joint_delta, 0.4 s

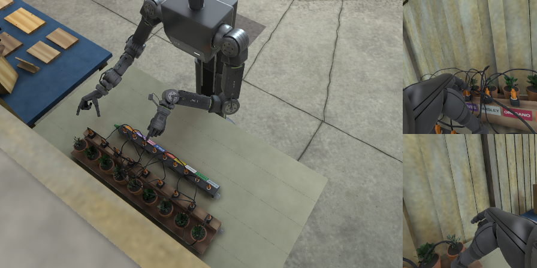R joints 11 28 -18 109 -13 -45 100, 606 -223 206, 73 43 -53, 63 -73 27, 54, tips 13 -6 104, 13 85 105, 5 36 62, -8 34 55, -18 33 49. L joints 11 13 -42 117 -36 -73 89, 520 59 178, 60 -26 -76, -72 -58 -38, 52, tips 12 7 104, 15 -79 106, 5 -37 62, -9 -34 55, -18 -33 50. Torso joints 824. Base. Camera 913 634 1314, -41 -29 -87, -58 82 0

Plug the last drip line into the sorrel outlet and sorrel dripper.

R443622511614561484454501t501500500i500500500m500500500r500500500l500499501 L524614569594672518264503t500500500i498494499m500500500r500500500l501500500 B500500500
